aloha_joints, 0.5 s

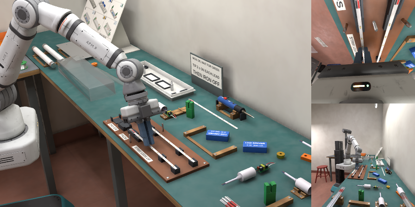R joints 39 32 92 -21 40 50, 528 -440 37, 9 -37 -92, 96 28 -2, 6. Torso joints 305. Base. Camera 316 -1664 761, 18 88 -43, 97 -23 -8
[0.673, 0.553, 1.602, -0.372, 0.701, 0.866, 0.06, 0.305, 0.000, 0.000, 0.000]

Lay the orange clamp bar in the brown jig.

[0.671, 0.541, 1.602, -0.368, 0.712, 0.862, 0.22, 0.305, 0.000, 0.000, 0.000]
